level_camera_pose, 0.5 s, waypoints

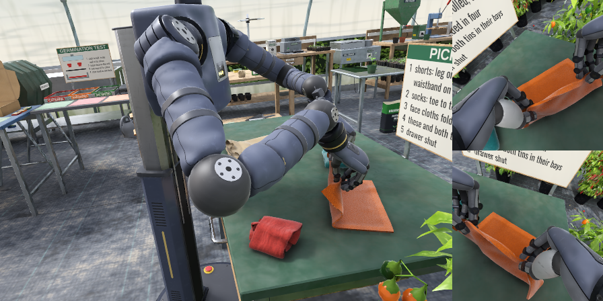R 266 389 686, -12 94 32, 98 16 -9, 1, tips 16 37 125, 22 53 126, 3 52 126, -13 47 121, -28 49 109. L 298 389 822, -25 94 -23, -92 -16 35, 0, tips 16 -36 126, 23 -49 125, 4 -52 125, -12 -45 121, -27 -49 109. Base. Camera 1317, -3 38 92, 100 9 0
R567597422488594532598516491001t500500500i500500500m500500500r500500500l500500500 L574597456475594477408484535000t500500500i500500500m500500500r500500500l500500500 B500500500

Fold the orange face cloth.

R577603420469589535593536490000t501522491i498489496m501493497l500501500 L585603454457588482412463532000t502477492i497510496m500504498
